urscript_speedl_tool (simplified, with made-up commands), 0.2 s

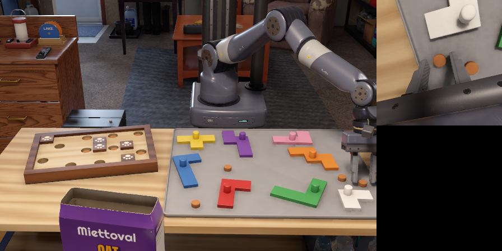R 457 661 1021, -1 95 -30, -100 0 3, 36. Base. Camera 1548, 0 44 90, 100 1 0

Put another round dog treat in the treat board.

speedl(in_tool([-0.008, -0.001, 0.021, 0.00, 0.00, 0.00]), a=5)
rq_move(171)
set_base([0.000, 0.000, 0.00])
